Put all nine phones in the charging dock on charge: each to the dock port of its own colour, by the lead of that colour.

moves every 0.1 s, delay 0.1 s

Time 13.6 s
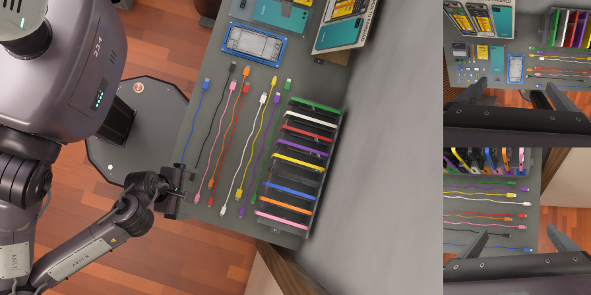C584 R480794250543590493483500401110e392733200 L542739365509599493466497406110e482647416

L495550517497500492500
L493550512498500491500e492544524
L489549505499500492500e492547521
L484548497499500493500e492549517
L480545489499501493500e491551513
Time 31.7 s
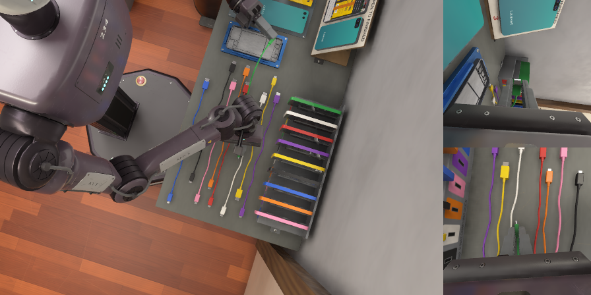C584 R513829281494591458401500514007e442758259 L540811364566509425506400494016e468735429

R497460508500485500500 L490484491506522501500
R496454511500478499500 L488482490507526501500
R498454515501474498500 L486481490507527501500
R506463520502472496500 L486481491508527501500
R514474526503472494500 L486481492508528500500
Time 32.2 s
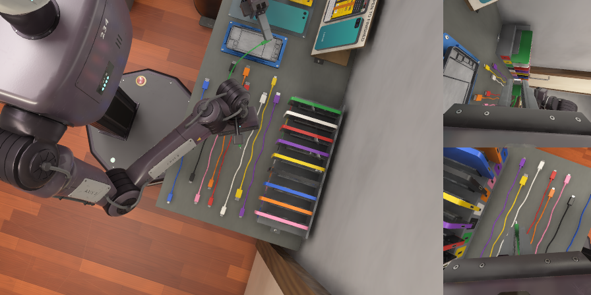C584 R513808288512591460403503477007e438758251 L535803359528520406502402480016e477720435

R520483531505472492500 L486481493507528500500
R523487534506472492500 L487481494508527501500e522477496
R523491534503472494500 L485484492510526502500
R522495533499472497500 L483487490513524502500
R520499532495472502500 L481495487516520502500
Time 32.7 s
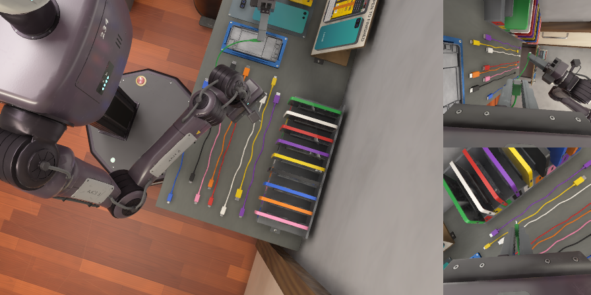C584 R526800306539590480430515430007e441756250 L528794355481535408490407466016e487706435

R519502531492472504500e525492526 L480501486518515502500
R518507527492476504500e527488523 L483503489516511501500
R516511520493481504500 L489503493511507501500
R515516510496488503500 L494501496506503501500
R514518501499495501500 L497500498502501500500
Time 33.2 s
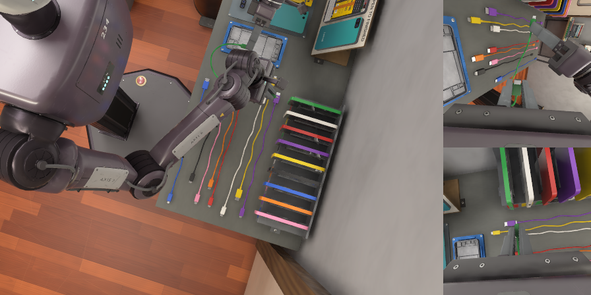C584 R537804320540590486467500406007e454751261 L520795350462556427483418446016e494701431

R510513497
R506506496
R503502497
hold
hold
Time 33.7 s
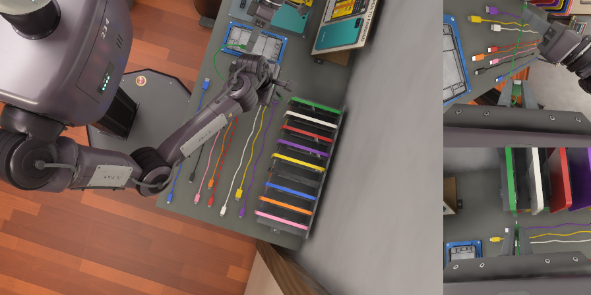C584 R542810319540591487469500405007e457749263 L520795350462557427482418445016e495701430

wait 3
R498499499
hold
hold
R501499499
R503499498
R506498498500499499500
R508498497
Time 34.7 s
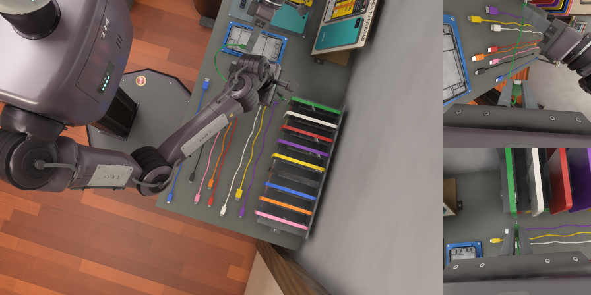C584 R543810319540591487469500405007e458748263 L520795350462557427482418445016e495701430

R511499496
R511499496
R511498495
R510498495
R511499495
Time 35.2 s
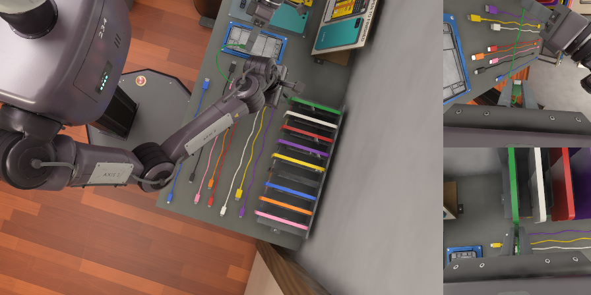C584 R546810318539591487470500405007e460747265 L519795350462557427482418445016e495701430

hold
R510499495
L501500499
R506499496
R503499497
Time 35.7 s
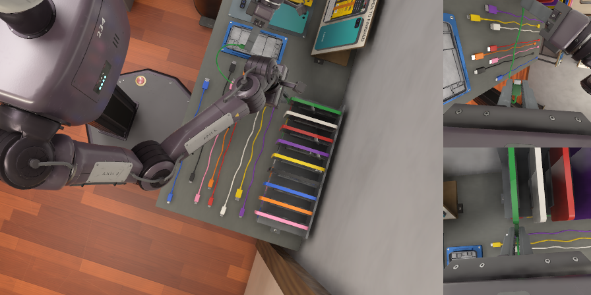C584 R546810318538591487470500405007e460746265 L519795350462557427482418445016e495701430

R501499498
R500499498
hold
hold
R504498497
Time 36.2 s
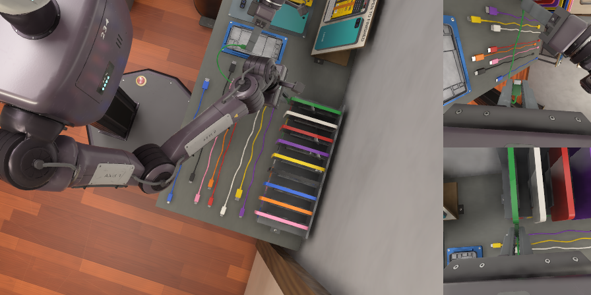C584 R546810318540591487469500405007e460747264 L520795350462557427482418445016e495701430

R507498496
R510498495
R513499494
hold
hold
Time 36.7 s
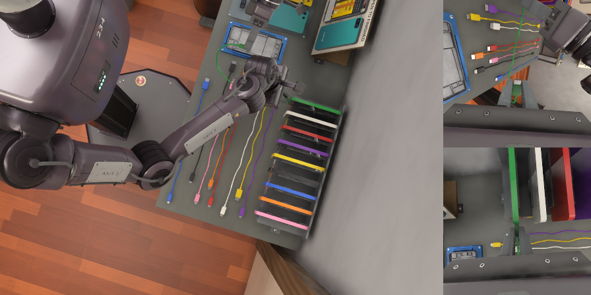C584 R546810318538592487470499405007e460746266 L519794350462557427482418445016e495701430

hold
hold
R508499495
R504499497
R501499497
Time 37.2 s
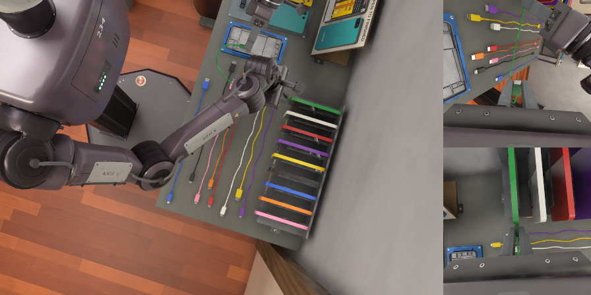C584 R546810318539591487470500405007e460747265 L519795350462557427482418445016e495701430

R500499498
R500499498
hold
hold
hold
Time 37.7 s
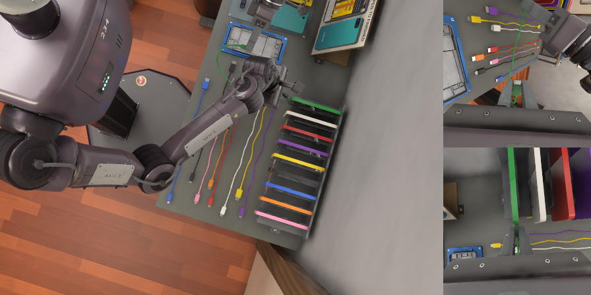C584 R546810318540591487470500405007e460747264 L520795350462557427482418445016e495701430

R500498498500501499510
hold
hold
hold
R498499499
R496495500
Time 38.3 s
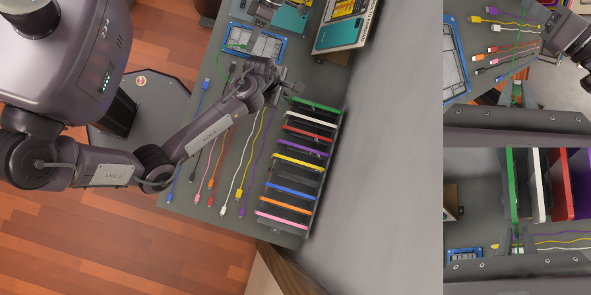C584 R547810318541590487469500405017e460747264 L520795350462557427482418445016e495701430

R492489501500499500506
R484481500502499499500
R477474498505498498500 L498499498
R467475491511497496500e467518473 L496499491
R459479484517495494500e452520462 L493499483
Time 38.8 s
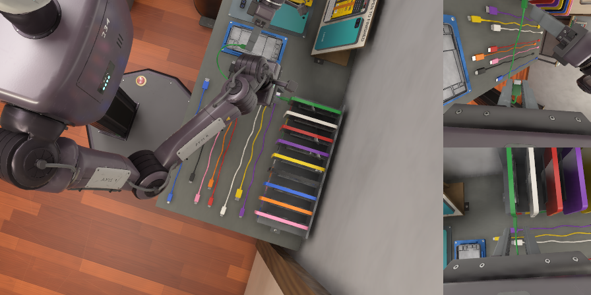C584 R540802318542590491471504404023e454751260 L520795350462557427482418445016e495701430

R454482479520493494500e441517458 L489499470
R452483479521493493500e437509457 L486499459
R453485482520496492500e439496452 L484499454
R456488488517499491500e445485451 L485499455
R466492498512503491500e459483464 L488500464
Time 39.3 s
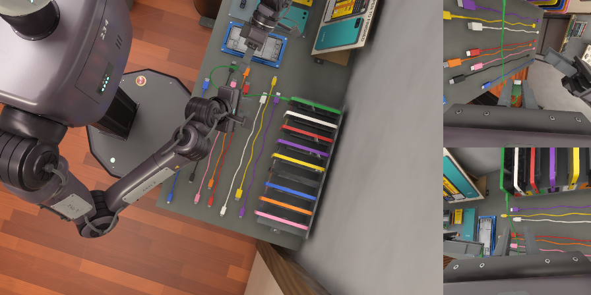C584 R516792308553580526483541410023e421757236 L514795332461557428482418445016e498705427

R475496505506507491500e476488479 L490500473
R479499507503509492500e485493489 L492499478
R481501507503511492500e486501503 L492499479
R485505509503513491500e487511520 L493499480
R491510509501513492500 L494500484
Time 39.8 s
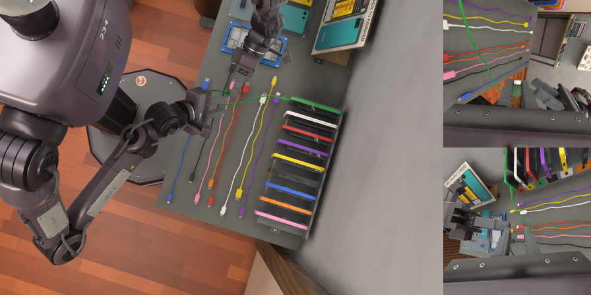C584 R502789310569567529480555419023e407752225 L509795316462557427482418445016e502709421

R503513507500508495500 L496499492
R512513505500503498500
R511509503
R506504501500501500477
R501501500
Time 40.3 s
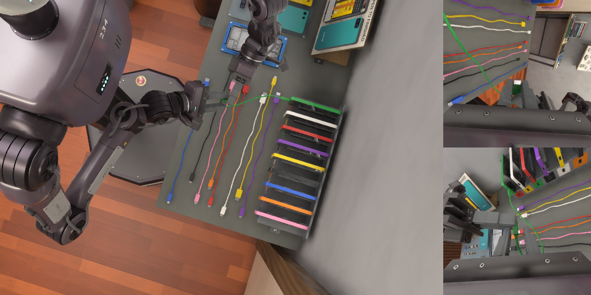C584 R504796314577561520475557422023e407757235 L507795312462557427482418445016e503711419

hold
hold
hold
hold
hold
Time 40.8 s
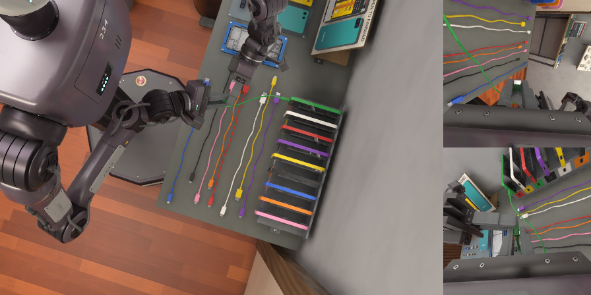C584 R504796315577561520475557422008e407757236 L507794312462557427482418445016e503711419

R499500498
hold
hold
L499499500500500500512
hold
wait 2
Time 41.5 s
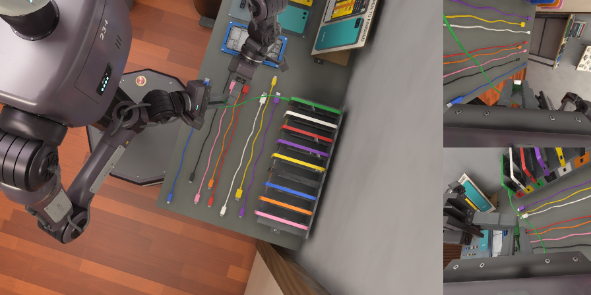C584 R504796315577561520475557422008e407757236 L507795312462557427483418446016e503711419

hold
hold
L499499501
L501496505
R501500499500500501500 L504492511501500500493
R507502497498499505500 L509489519502498503500
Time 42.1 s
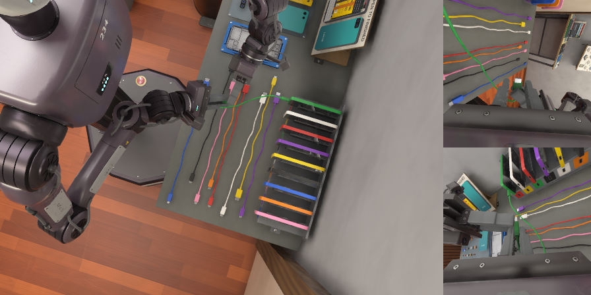C584 R504796314577561520475557422008e407757236 L508794313462557427483418445028e503710420

R515505493496498509500 L513489526505496507500
R526509488492498515500 L515496529509494513500
R533511483488498517500 L516504528512492518500
R533510482482498511500e540502513 L515508526514490521500
R531508483478498503500e556492499 L513507524516489521500
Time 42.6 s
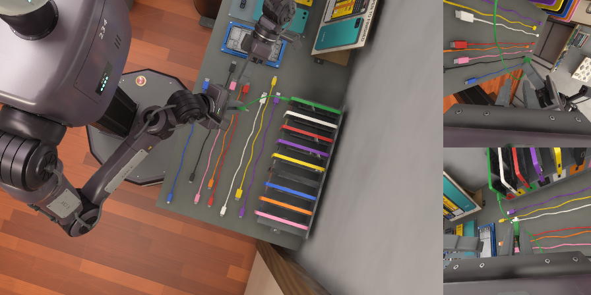C584 R516800309562577513466541415008e415759241 L515791327458559431503425434021e501706423

R529506484476498498500e563482493 L511507522517489521500e512498487
R525509484477499496500e557479496 L509506520517489520500
R519518487482499495500e539485505 L510505520518490520500
R513528492489499497500e520495512 L509505519518489519500
R507536496 L509505517517488514500
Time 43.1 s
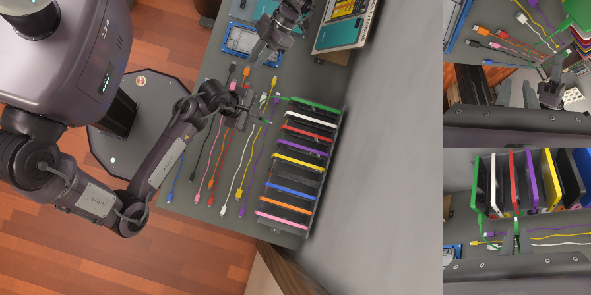C584 R531807301563576482469504405008e444751240 L523796340447561441543459420021e507706416

R504538498499500499500 L508507515516487507500
R502534499 L508508512515484497500
R503524498 L508508510514484490500
R502512499 L506505506510488490500e481507519
R502504498 L504503502507491491500e480519514
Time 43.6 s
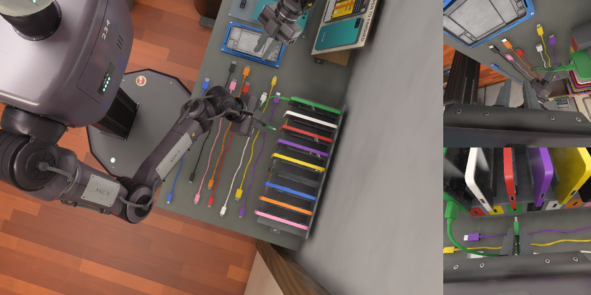C584 R535825299564574479469500405008e445754247 L529800348459574446567485428021e504705421

R502501498 L504504502506492492500e478525511
R501501498 L504503503505493493500e478528507
R501501499 L504502504505493493500e477530504
L504502504506493492500e475532501
L504502504506492492500e474534497
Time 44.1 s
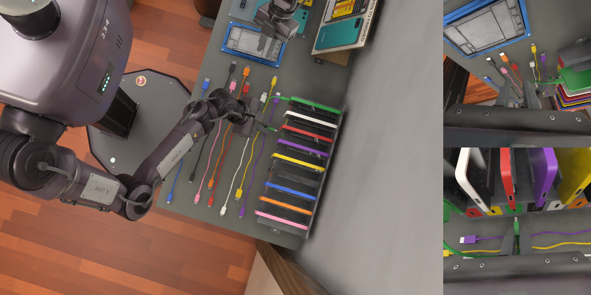C584 R537827298564574479469500405008e445754248 L532802350479585451575482437021e491718427

L504502504506492492500e474534494
L505502504507492492500e475532491
L507503506509489489500e469537485
L509505509512485485500e461539482
R498499500 L510506513514482482500e462529487
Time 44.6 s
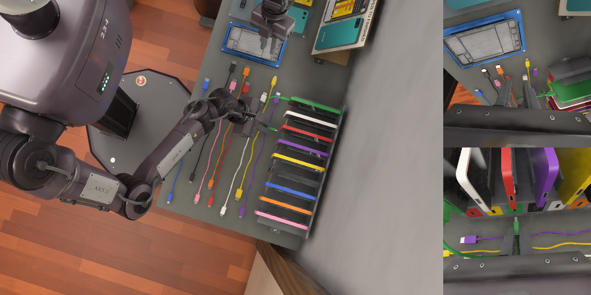C584 R537827298564574479469500405008e445754249 L535804353502592461582476447021e475737424

L512504513515481481500e465519491
L511503511514482482500e465516490
L509502510513484484500e472507497
L508501509511486486500e489493510
L506501507508490489500e501487515
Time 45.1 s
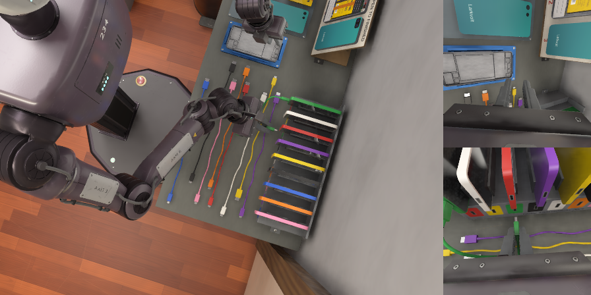C584 R536827299564574479469500405008e445754249 L541807360540592493586460468021e455747419

L503500505506493493500e506489511
L501499501503497496500e505494505
hold
L499499499500500499500
L499498499
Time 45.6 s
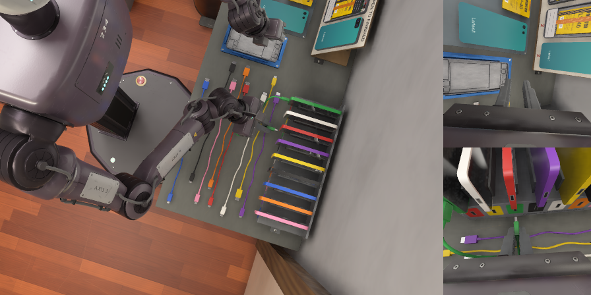C584 R537827299564574479469500405008e445754249 L543808363550587506584453473021e456743424

hold
R500499499
R503498498
R506498498
R510498496
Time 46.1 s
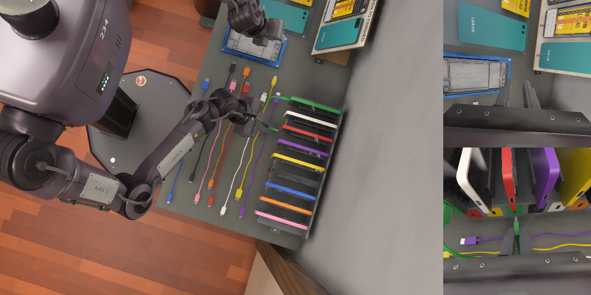C584 R538827298564574479469500405008e446754249 L543807363550586506584453473021e456743424

R512498495
R514498495
R514499494
R515499494501500500500
R512498494
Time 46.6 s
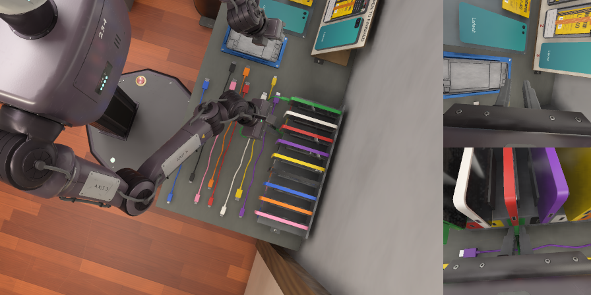C584 R543827297563575479469500405008e447753251 L542807363550586506584453473021e456743424

R512498494
hold
hold
R510498495
R505498496
R501498498
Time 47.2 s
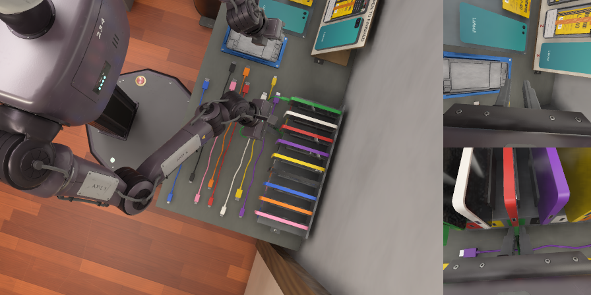C584 R543827297562576480470500405008e447754251 L542807363550586506584453473021e456743424

R499498499
R497498499
hold
hold
hold
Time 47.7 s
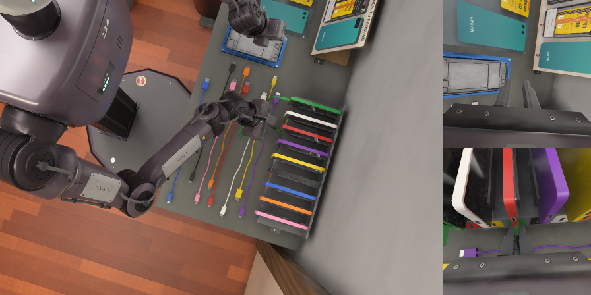C584 R543827297563575480470500405008e447754250 L543807363550586506584453473021e456743424

hold
R503498497
R509498496
R513498494
R516498493
